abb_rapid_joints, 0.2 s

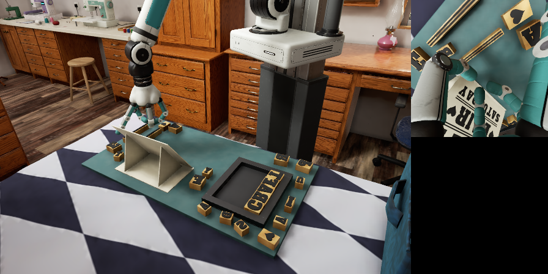R joints 1 45 104 0 31 -115, 578 -4 93, 0 0 -100, -40 91 0, 22, tips 0 -19 132, 113 -37 129, 11 15 132, -11 15 133, -110 -35 132. Torso joints 741. Base. Camera 847 866 567, -42 -74 -52, -86 51 -4
MoveAbsJ [0.6,44.7,104.3,0.5,31.0,-114.8], vmax, fine, tool0;
g_MoveTo 22.1;
Set_thumb [0.0,-19.4,132.2];
Set_index [112.6,-36.5,129.3];
Set_middle [11.2,15.4,132.1];
Set_ring [-10.9,15.2,132.5];
Set_little [-109.6,-35.2,132.3];
Set_torso [741.4];
Set_base [0.0,0.0,0.0];

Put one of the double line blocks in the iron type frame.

MoveAbsJ [1.8,49.3,99.7,0.4,30.7,-118.7], vmax, fine, tool0;
g_MoveTo 22.5;
Set_thumb [0.0,-19.7,132.3];
Set_index [112.9,-36.6,129.0];
Set_middle [11.6,15.9,132.3];
Set_ring [-10.7,15.0,132.7];
Set_little [-111.6,-36.2,130.2];
